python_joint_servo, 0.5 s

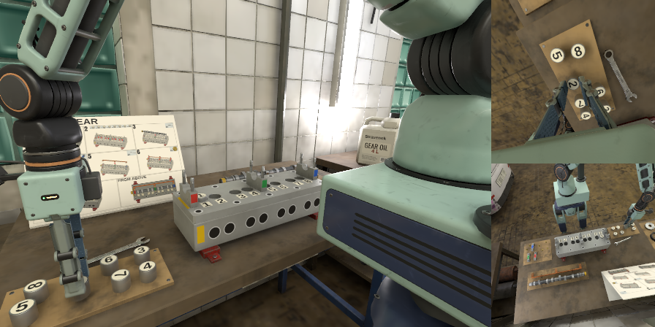R joints -60 51 -8 93 10 37 -35, 337 438 876, 0 0 -100, 99 -14 0, 29. Torso joints 440. Base. Camera -89 393 1159, 81 -52 -27, -53 -85 2
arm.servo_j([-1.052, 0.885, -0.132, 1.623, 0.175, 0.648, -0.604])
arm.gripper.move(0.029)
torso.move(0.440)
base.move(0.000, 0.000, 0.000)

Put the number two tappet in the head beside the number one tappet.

arm.servo_j([-1.013, 0.623, -0.171, 1.753, 0.145, 0.774, -0.683])
arm.gripper.move(0.021)
